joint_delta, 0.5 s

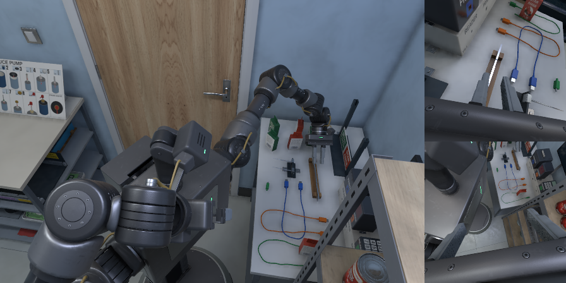R joints 153 32 -70 100 -70 71 -95, 236 -83 632, -9 54 -83, 84 49 23, 110. L joints 45 109 -89 84 -19 61 -137, 267 665 105, 45 -59 -67, -77 -64 5, 22. Torso joints 752. Base. Camera 446 -288 1160, -43 52 -74, 76 64 0

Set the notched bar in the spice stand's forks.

L424469526392509587438500 B500500500
